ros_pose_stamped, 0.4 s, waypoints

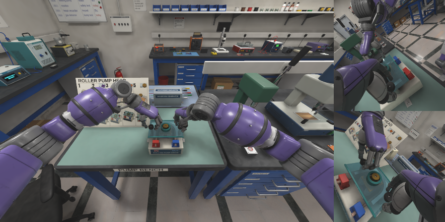R 497 -67 125, -1 -1 -100, 91 41 -1, 33, tips 15 23 124, 23 71 125, 6 71 125, -10 41 66. L 496 79 125, 0 1 -100, 5 100 1, 33, tips 15 -23 124, 24 -70 125, 6 -70 125, -10 -41 66. Base. Head 0 41. Camera 134 0 546, 75 0 -66, 0 -100 0
right_pose: {position: {x: 0.4967, y: -0.0670, z: 0.1249}, orientation: {x: -0.541, y: -0.841, z: 0.004, w: 0.001}}
right_gripper: {position: 0.0325}
right_thumb: {thumb_x: 0.0152, thumb_y: 0.0231, thumb_z: 0.1243}
right_index: {index_x: 0.0234, index_y: 0.0705, index_z: 0.1254}
right_middle: {middle_x: 0.0062, middle_y: 0.0707, middle_z: 0.1252}
right_ring: {ring_x: -0.0098, ring_y: 0.0405, ring_z: 0.0660}
left_pose: {position: {x: 0.4962, y: 0.0790, z: 0.1253}, orientation: {x: 0.027, y: 1.000, z: 0.006, w: 0.001}}
left_gripper: {position: 0.0326}
left_thumb: {thumb_x: 0.0154, thumb_y: -0.0226, thumb_z: 0.1239}
left_index: {index_x: 0.0235, index_y: -0.0700, index_z: 0.1252}
left_middle: {middle_x: 0.0057, middle_y: -0.0704, middle_z: 0.1254}
left_ring: {ring_x: -0.0098, ring_y: -0.0405, ring_z: 0.0656}
base: {forward: 0.0000, left: 0.0000, turn_left: 0.000}
head: {pan: 0.001, tilt: 0.722}

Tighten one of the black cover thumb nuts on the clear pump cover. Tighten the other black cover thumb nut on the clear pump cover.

right_pose: {position: {x: 0.4982, y: -0.0667, z: 0.1251}, orientation: {x: -0.142, y: -0.990, z: 0.002, w: 0.003}}
right_gripper: {position: 0.0330}
right_thumb: {thumb_x: 0.0148, thumb_y: 0.0223, thumb_z: 0.1239}
right_index: {index_x: 0.0232, index_y: 0.0709, index_z: 0.1252}
right_middle: {middle_x: 0.0061, middle_y: 0.0710, middle_z: 0.1251}
right_ring: {ring_x: -0.0098, ring_y: 0.0405, ring_z: 0.0657}
left_pose: {position: {x: 0.4966, y: 0.0775, z: 0.1256}, orientation: {x: -0.394, y: 0.919, z: 0.003, w: 0.001}}
left_gripper: {position: 0.0327}
left_thumb: {thumb_x: 0.0157, thumb_y: -0.0219, thumb_z: 0.1236}
left_middle: {middle_x: 0.0057, middle_y: -0.0706, middle_z: 0.1254}
left_ring: {ring_x: -0.0098, ring_y: -0.0406, ring_z: 0.0651}
base: {forward: -0.0001, left: 0.0001, turn_left: 0.000}
